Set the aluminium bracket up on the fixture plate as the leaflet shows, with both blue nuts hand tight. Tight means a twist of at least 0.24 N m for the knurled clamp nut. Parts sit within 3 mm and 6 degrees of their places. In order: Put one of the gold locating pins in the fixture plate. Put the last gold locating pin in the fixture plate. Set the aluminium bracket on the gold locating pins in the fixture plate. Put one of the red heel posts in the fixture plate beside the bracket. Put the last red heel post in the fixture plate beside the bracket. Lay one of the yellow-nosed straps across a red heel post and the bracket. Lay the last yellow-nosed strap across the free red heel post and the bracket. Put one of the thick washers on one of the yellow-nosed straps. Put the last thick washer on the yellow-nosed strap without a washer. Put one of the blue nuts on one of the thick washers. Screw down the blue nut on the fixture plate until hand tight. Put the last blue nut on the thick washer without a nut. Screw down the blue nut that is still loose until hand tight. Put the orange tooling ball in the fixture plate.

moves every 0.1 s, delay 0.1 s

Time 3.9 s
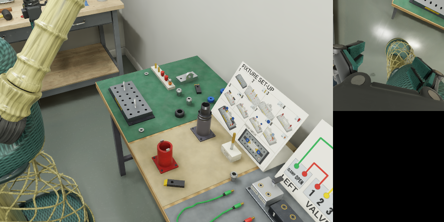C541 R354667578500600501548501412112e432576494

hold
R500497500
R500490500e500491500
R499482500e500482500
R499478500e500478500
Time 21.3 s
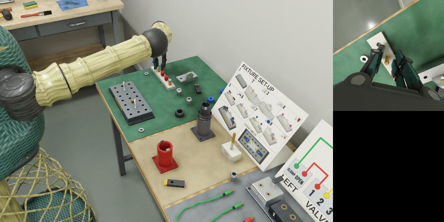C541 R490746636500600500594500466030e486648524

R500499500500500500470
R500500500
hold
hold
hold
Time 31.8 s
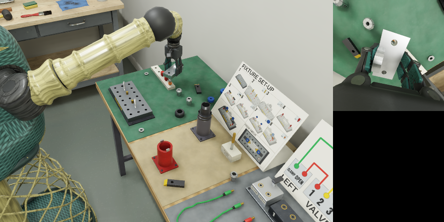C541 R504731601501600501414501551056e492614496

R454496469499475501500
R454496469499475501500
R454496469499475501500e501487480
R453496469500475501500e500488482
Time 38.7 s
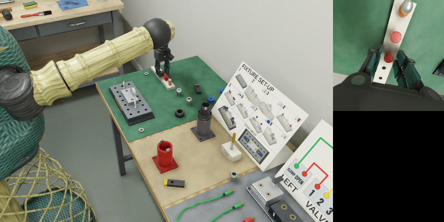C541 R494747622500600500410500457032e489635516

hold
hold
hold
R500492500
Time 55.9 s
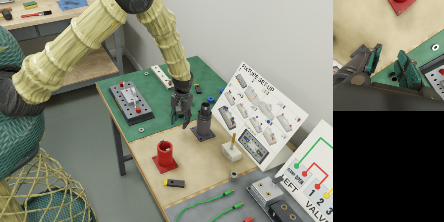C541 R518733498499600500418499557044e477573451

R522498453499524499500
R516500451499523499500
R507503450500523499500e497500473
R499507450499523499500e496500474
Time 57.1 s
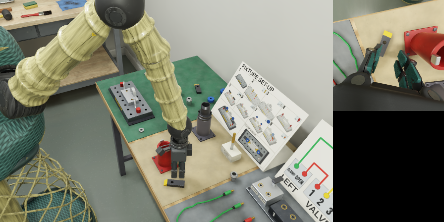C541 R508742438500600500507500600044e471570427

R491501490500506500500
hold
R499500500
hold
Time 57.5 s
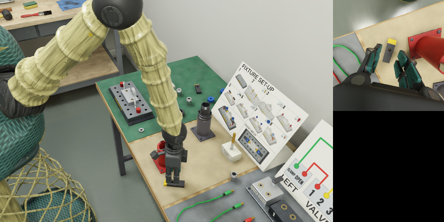C541 R506742436500600500513499599044e470569426

hold
hold
R500507501
R501515502
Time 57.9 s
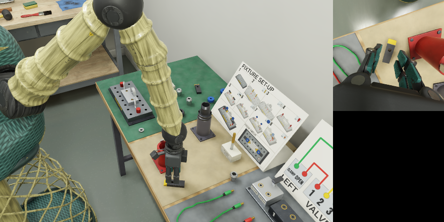C541 R506742436500600500513500599044e471569426

R502520502e516517503
R502521500e516518501
R500518500e513516503
R499514501e510512504
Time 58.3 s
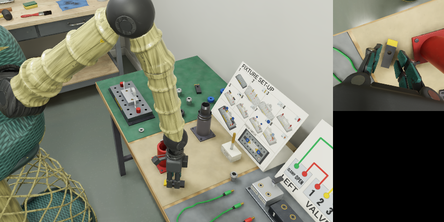C541 R507752436500600500513500599044e478578428

R499507501e506507503
Re502502501
hold
R499500500500499500460
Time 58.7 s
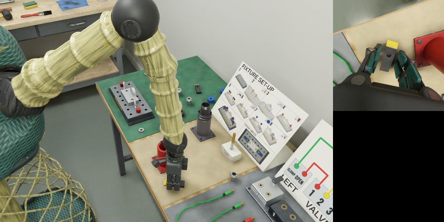C541 R506754436500600500513500599044e480579428

R499500500499499500460
R500499500499500500460
hold
hold
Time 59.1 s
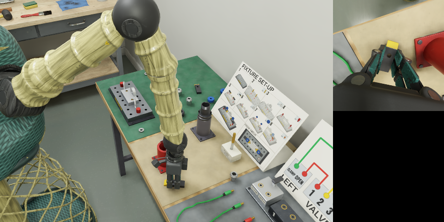C541 R506754436500600499512501599026e480579430

R499499500
hold
hold
hold
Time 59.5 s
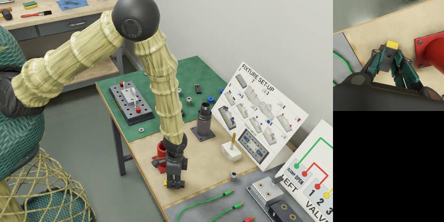C541 R506754436500600499512501599026e480579430

R499487501
R499474502
R497461504500497500500
R495453508500493500500
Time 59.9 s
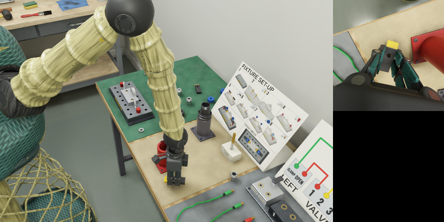C541 R506745437500600500510500599026e473572426

R494450514500488500500
R492451518500484500500
R490454523500482501500
R488459528500481501500e467475501
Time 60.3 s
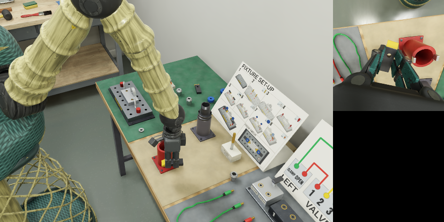C541 R503724445500600500488500599026e456558420

R485467535500482500500e475479517
R482476543500482501500e483483520
R480486547500482501500
R479495547501482501500
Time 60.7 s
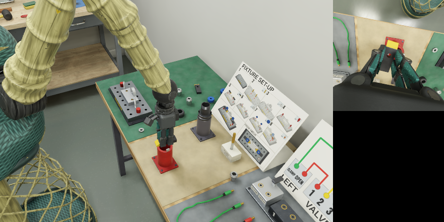C541 R495713462500600499462501592026e448550429

R480499547501482500500
R479499549501482500500e503499525
R479499550501482500500e504499527
R478500550501482501500e506501526
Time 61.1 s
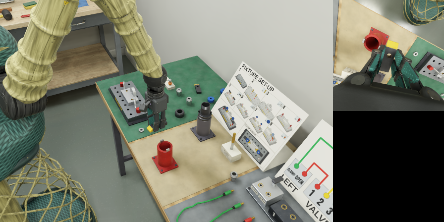C541 R487713483501600499438501579026e449549441

R479502548501482501500e507503526
R479503548501481501500e507505527
R479504548501481501500e508506528
R479504549501482500500e508507530
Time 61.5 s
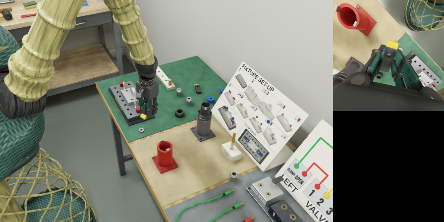C541 R478714503500600499419500559026e451550455

R479506549501482500500e508508531
R479507548501482501500e508510533
R479508548501482501500e508511533
R479508549501482500500
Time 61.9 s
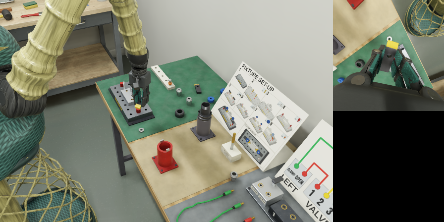C541 R469717524500600499406501535026e453553470

R479509548501482500500
R479509548501482501500
R479509548501482501500e507516532
R480509549501482501500e504516534
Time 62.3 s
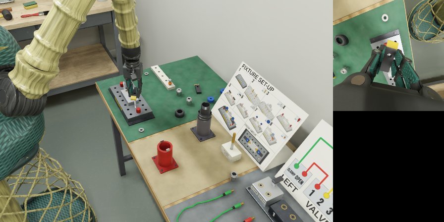C541 R460721545500600499400500508026e455559486

R479508549501482501500e504517533
R478508548501482501500
R479508548501482500500
R480509548501482500500
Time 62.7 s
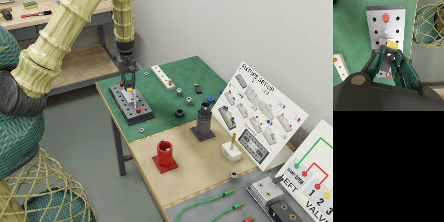C541 R451724565500600499402500481026e456567501

R480509547501482501500e503521531
R481509543501484501500
R486510531501489500500
R491511518501493500500
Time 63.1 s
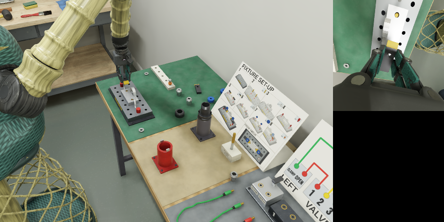C541 R443728583500600499408500460026e457575513

R496507508
R499502502
hold
hold
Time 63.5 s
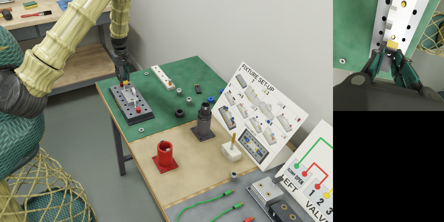C541 R443731585500600500410500457026e457577515

R499501500
R499503500500499500500
R499506500
R499508500
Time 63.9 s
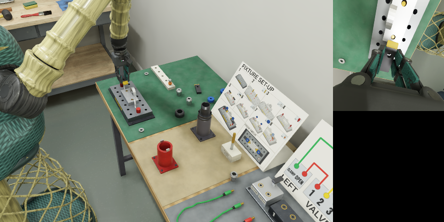C541 R442732585500600500410500456026e457577516

hold
hold
R500499500
hold
